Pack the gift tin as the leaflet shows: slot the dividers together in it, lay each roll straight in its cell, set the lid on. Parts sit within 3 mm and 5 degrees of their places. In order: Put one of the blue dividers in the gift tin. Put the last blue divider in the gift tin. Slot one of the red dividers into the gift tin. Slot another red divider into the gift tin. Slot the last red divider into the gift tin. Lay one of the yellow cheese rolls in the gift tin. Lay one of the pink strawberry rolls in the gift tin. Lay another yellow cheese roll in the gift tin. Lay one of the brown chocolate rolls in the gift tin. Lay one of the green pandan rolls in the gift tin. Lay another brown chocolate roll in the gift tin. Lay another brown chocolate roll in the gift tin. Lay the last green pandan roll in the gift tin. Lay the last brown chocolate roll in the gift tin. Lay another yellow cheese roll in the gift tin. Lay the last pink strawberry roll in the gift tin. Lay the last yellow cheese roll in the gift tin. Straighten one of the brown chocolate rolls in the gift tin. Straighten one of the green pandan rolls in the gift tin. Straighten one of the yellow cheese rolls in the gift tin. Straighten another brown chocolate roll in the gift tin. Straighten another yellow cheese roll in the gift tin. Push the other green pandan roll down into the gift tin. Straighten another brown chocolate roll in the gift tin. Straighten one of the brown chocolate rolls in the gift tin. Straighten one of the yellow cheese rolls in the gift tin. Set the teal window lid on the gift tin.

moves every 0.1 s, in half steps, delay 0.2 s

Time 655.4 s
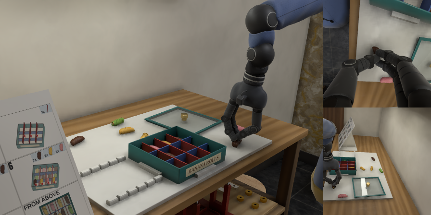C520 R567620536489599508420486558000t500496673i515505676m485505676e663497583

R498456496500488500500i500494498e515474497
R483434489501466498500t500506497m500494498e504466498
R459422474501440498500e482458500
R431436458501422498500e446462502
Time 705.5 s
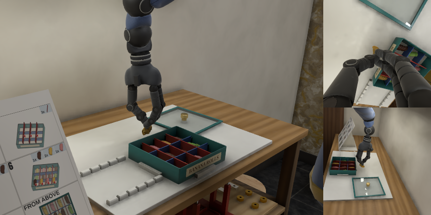C520 R497609533514599496590486460000t500495675i515503677m485503677e577470561

R570482457507584498500e564518535
R573492456507586498500t500511495e566526536
R575498456508586499500e566526534
R574498455510584500500e559528529
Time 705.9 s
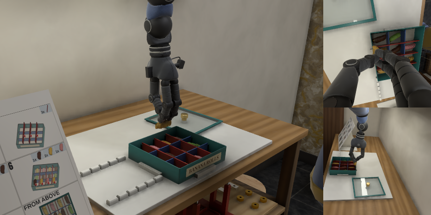C520 R511603526511599494550489414000t500495675i515503677m485503677e591470568

R574498455510582500500e555528525
R570496457509582502500e549522520
R569500458510578503500e541518516
R569502458510578503500e532516511
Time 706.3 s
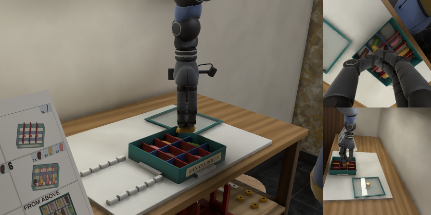C520 R526603517507600496492496400000t500496675i515503677m485503677e604475574

R562508460510570503500e525514510
R552514468509560502500
R535514477506538502500
R515504489503516500500
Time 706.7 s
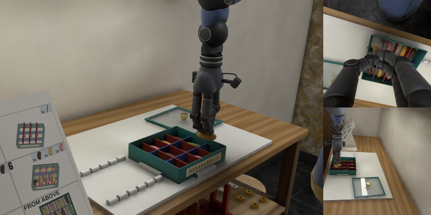C520 R540604510502600501443502418000t500496675i515503677m485503678e610477577

hold
hold
hold
hold
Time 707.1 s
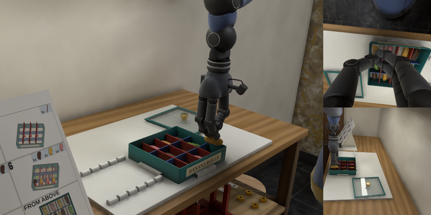C520 R543606508502600503433504426000t500496675i515503677m485503678e610479577

hold
R500498497
hold
hold
